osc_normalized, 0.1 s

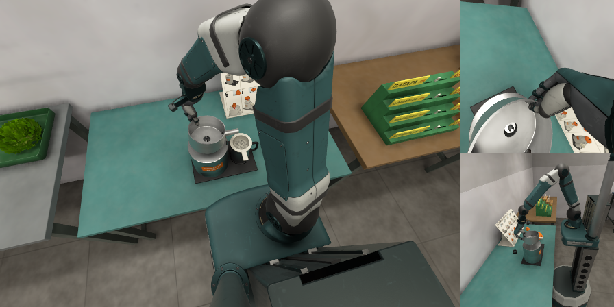R 460 176 248, -34 -14 -93, 86 35 -36, 0, tips 13 37 123, 22 49 124, 4 51 124. Base. Head -14 63. Camera 1 157 848, 44 -11 -89, -25 -97 0

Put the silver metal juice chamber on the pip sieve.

[0.003, 0.000, -0.002, -0.004, 0.004, 0.023, 1.00, 0.006, -0.001, 0.002, 0.000, 0.000, 0.000, 0.000, 0.000, 0.000, 0.000, 0.000, 0.000, 0.000, 0.000]
